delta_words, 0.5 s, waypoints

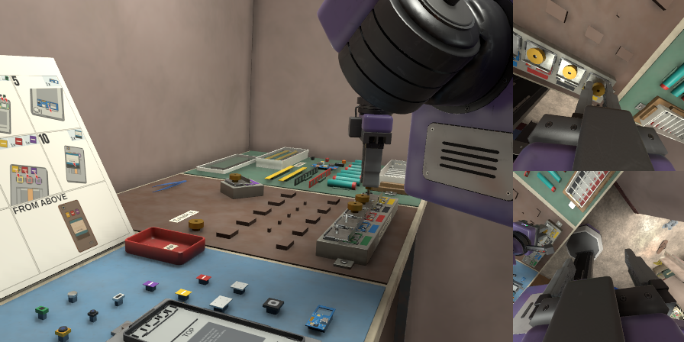R 437 -56 926, 0 100 0, 86 0 51, 94. L 221 189 843, 0 100 0, 11 0 99, 23. Base. Camera 252, 1 21 98, 100 -3 0

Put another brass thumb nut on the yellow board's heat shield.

R right 1 tipaway 0 L down 13 cw 1 close 11 B500500500
